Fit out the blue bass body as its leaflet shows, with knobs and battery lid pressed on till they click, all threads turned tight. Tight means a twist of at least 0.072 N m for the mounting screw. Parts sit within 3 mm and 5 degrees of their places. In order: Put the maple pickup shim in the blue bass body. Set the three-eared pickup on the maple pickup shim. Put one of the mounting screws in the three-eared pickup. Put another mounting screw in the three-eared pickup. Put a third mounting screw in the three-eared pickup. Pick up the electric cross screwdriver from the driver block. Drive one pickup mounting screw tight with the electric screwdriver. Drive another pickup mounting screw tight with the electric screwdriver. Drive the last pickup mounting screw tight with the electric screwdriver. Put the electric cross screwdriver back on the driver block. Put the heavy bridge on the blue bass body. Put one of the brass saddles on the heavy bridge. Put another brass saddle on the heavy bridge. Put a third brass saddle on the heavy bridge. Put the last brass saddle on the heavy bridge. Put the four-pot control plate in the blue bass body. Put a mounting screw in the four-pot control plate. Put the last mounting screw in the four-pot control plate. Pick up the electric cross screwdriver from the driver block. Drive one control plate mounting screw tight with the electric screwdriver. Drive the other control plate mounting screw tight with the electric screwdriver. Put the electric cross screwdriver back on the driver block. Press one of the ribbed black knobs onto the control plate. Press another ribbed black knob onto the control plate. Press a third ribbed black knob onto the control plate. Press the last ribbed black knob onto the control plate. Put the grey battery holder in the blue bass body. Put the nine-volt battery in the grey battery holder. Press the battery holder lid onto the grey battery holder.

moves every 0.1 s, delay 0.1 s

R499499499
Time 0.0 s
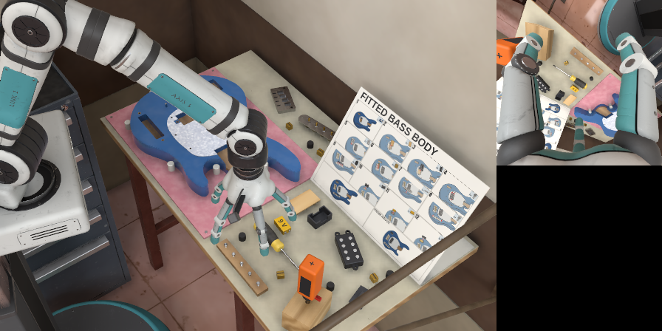C548 R492771459500600500467500594158t500410647i585472647m553573647r447573647l415472647e412647466

R502504506500502500500
R507511516500505500500
R513519527500508500500
R518525536500511500500
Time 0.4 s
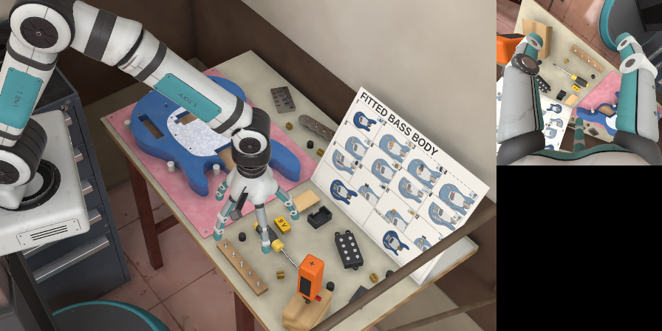C548 R496776466499600500474500596158t500410647i585472647m553573647r447573647l415472647e417649468

R520529541500513499500
R520529541500513499500
R519529541501513499500
R519529541501513499500
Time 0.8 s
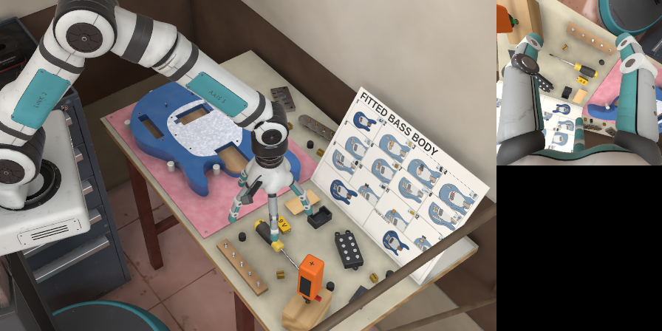C548 R506791486500600500496500600158t500410647i585472647m553573647r447573647l415472647e430658475

R520529541501512500500
R520529541500512500500
R520529541500513499500
R520529540501513499500
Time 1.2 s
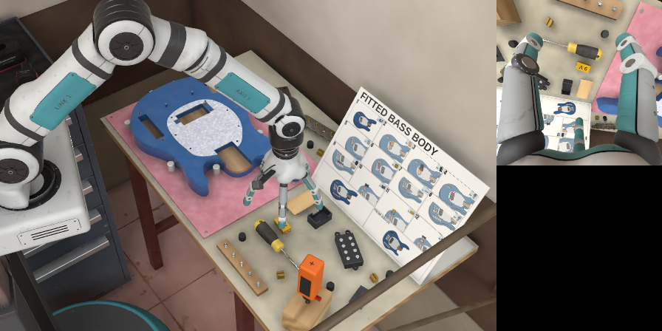C548 R516804505499600499515501599158t500410647i585472647m553573647r447573647l415472647e442671485

R519529539501512499500
R518530537501512499500
R514527529501509499500
R509522517500505499500
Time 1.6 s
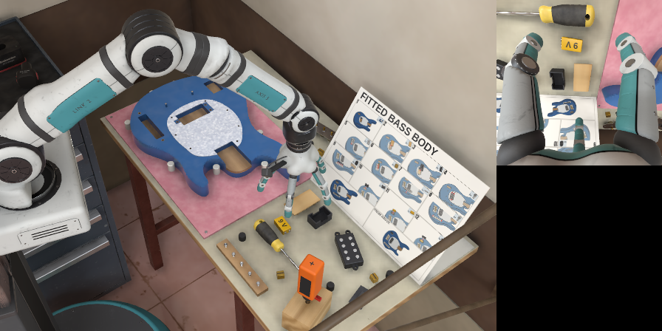C548 R522815519500600500529501596158t500410647i585472647m553573647r447573647l415472647e450686494

R504513507500503499500
hold
hold
hold
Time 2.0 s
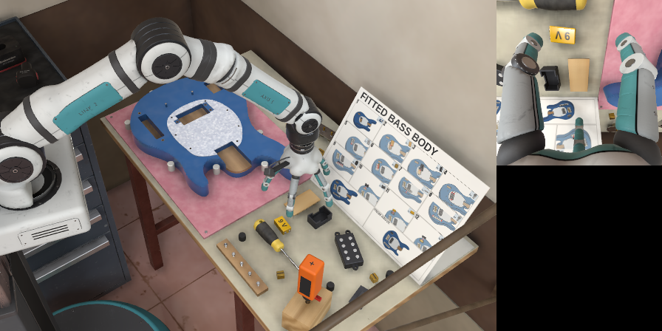C548 R524819521500600499532501595158t500410647i585472647m553573647r447573647l415472647e451689495

hold
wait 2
R499498498
hold
hold
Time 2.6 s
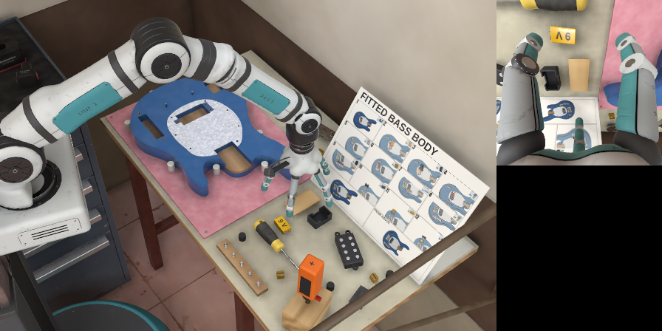C548 R524819520500600499532500595158t500410647i585472647m553573647r447573647l415472647e451689495

Rt500497499i503499499m499499500r501498500l502501500
Rt500483490i515495492m496495501r504495501l506502501
Rt500478486i516495491m488483506r512483506l520506506
Rt500482488i514495491m488483505r512483505l520506505
Ri512496491m488483504r512483504l520507504
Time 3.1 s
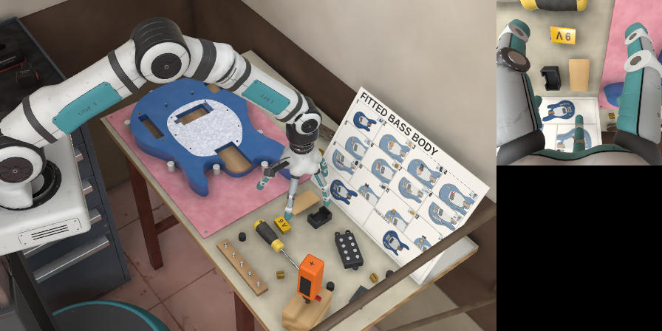C548 R524819520500600499532500595157t500390634i600467639m544560651r456560651l430477651e451689495

Ri511496491m490486502r512483502l517506502
Rm492488500r512483500l514505500
Ri505499495m493491499r512483499l510503499
Rm495493499r512483498l507502499
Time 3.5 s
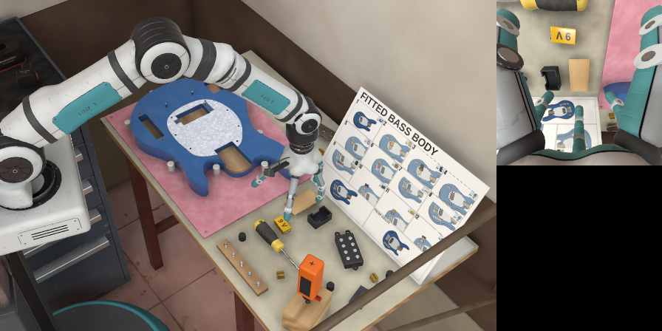C548 R524819520500600499532500595129t500387632i610464630m533545652r471540652l448483652e451689495

Rm495494498r512484496l507502498
Rm496495498r512484495l506502498
Rm497495498r512485494l506502498
Rm497495497r511485492l506502497
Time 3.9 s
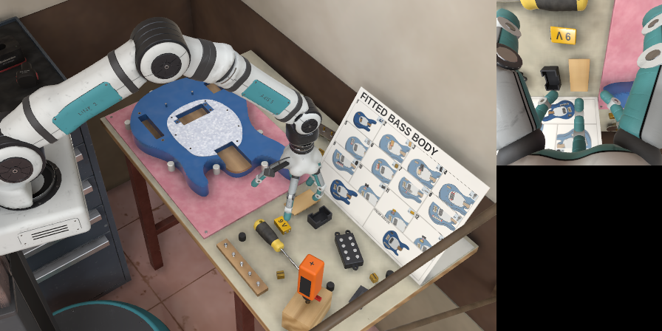C548 R524819520500600499532500595106t500387632i610465631m527537650r487519646l456486650e451689495

Rt500515510m497495497r504494499l505502497
Rt500499500r506491498l504501498
Rt500493496m498498499r510487490l502501499
Rt500488492r510486490
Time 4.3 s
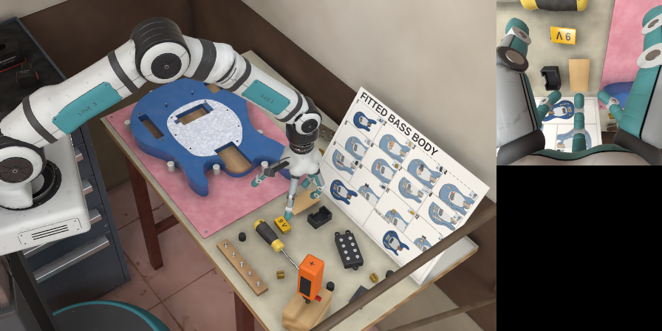C548 R524819520500600499532500595093t500388634i610465631m525533647r494509642l460487647e451689495

Rt500494495r510487488
Rr509488487
Rr508489487
Rt500499499r507490486
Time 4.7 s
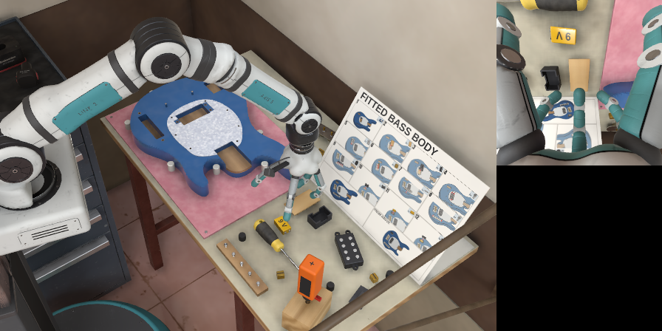C548 R524819520500600499532500595097t500382629i610465631m524533647r506491625l461488647e451689495

Rr507491485
Rr505492486
Rr503495488
Rr502497491
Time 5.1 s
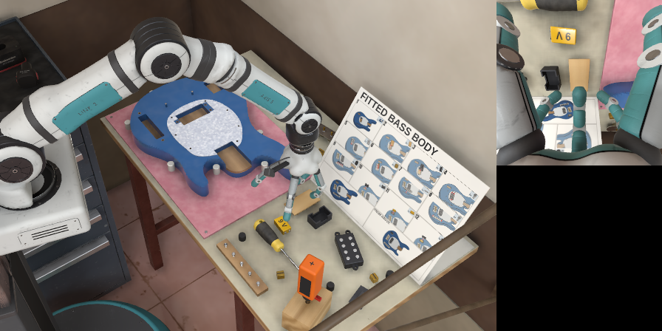C548 R524819520500600499532500595104t500382629i610465631m524533647r512483610l461488647e451689495

Rr501499493
R499501499t500498498r501500497
R500510499r500500497
R500521499r500500498
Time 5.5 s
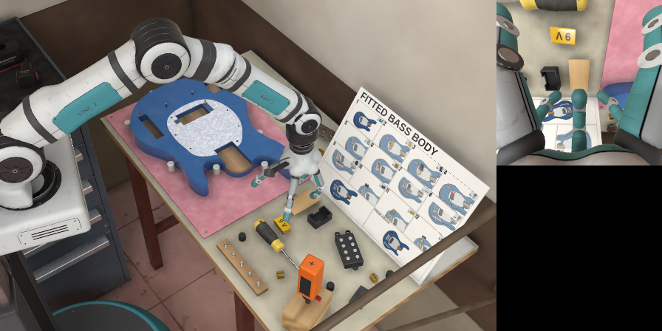C548 R524821520500600499532500595106t500380628i610465631m524533647r513482604l461488647e451690495

R500529499501500500500r500500498
R500530499r500500498
R500524499r500500498
R500516499500500500500r500500498
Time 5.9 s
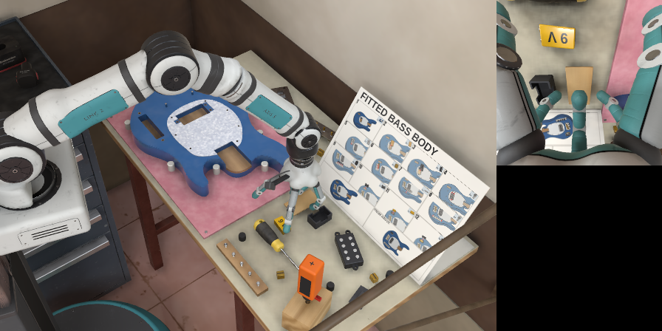C548 R524834520500600500532500595106t500380627i610465631m524533647r513482601l461488647e455699496

R499508499r500500498
Rr500500498
Rr500500498
Rr500500498
Rm498497501r500500498l504501501
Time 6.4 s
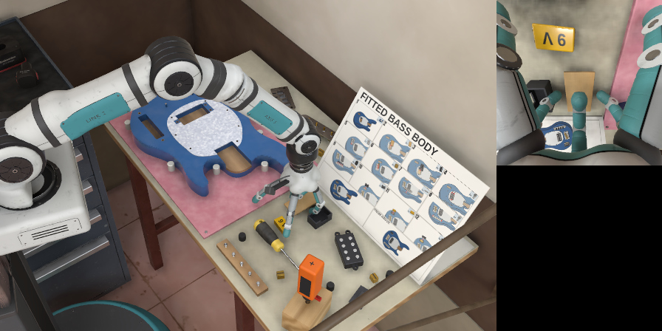C548 R524835520500600500532500595106t500380627i610465631m524533647r513483599l461488647e455701496

Rr500500498l503501501
Rm498497501r500500498l504501501
Rm497496500r500500498l505501500
Rm497495499l506502499
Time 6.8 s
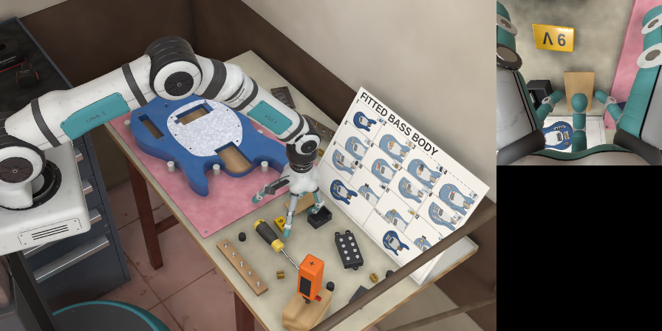C548 R524835520500600500532500595102t500380627i610465631m521529648r513483596l466489648e455701496

Rm496495499l506502499
Rm496495499r500500499l506502499
hold
Rm496495498l506502498
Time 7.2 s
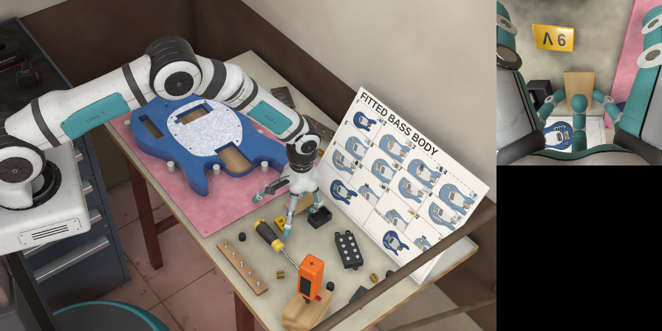C548 R524835520500600500532500595099t500380627i610465631m519525647r513483596l470490647e455701496

Rm495495498l506503498
Rm495494497l507504497
Rm494495497
Rl507505497
R500497499m493495497
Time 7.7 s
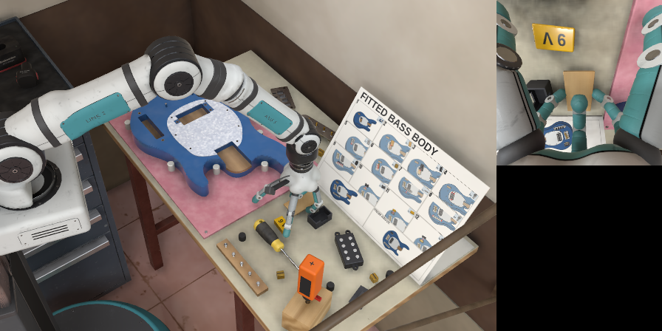C548 R524835520500600500532500595099t500380627i610465631m518524647r513483596l471490647e455701496

R500488499
R498476500
R493465505
R486460512
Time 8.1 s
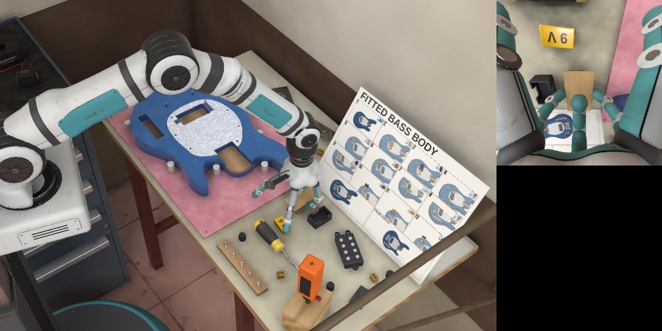C548 R523826521500600500532500595099t500380627i610465631m518524647r513483596l471490647e453693496

R476468522
R468480530
R464490534
R463495535
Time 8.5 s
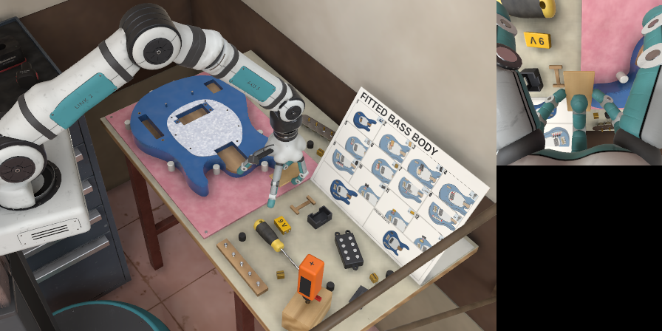C548 R510817534500600500532500595099t500380627i610465631m518524647r513483596l471490647e444682502

R462497534
R462498534
R463498534
R463498535
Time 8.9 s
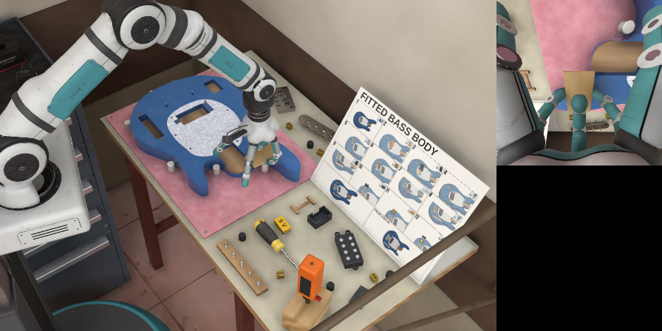C548 R492816552500600500532500595099t500380627i610465631m518524647r513483596l471490647e436678510

R462498535
R462498534
R462498534501499500500
R463498534
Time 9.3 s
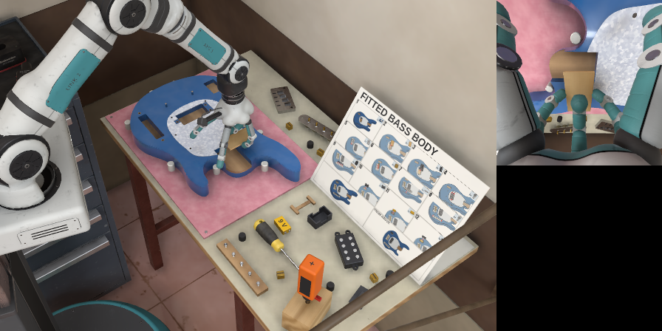C548 R477816566501600500531500595099t500380627i610465631m518524647r513483596l471490647e428676519

R462498534
R462498535
R463498535
R463499534
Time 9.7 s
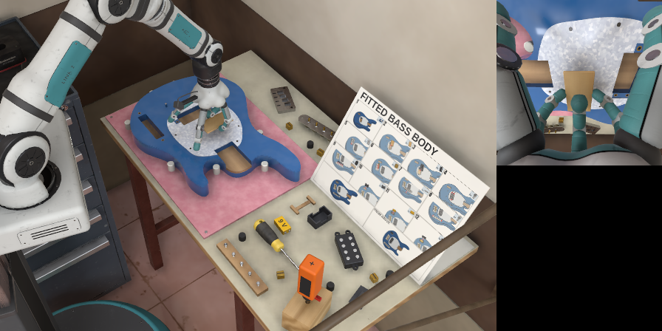C548 R461815581501600500531500595099t500380627i610465631m518524647r513483596l471490647e419677527

R464501533
R467503530
R476506521
R486508511
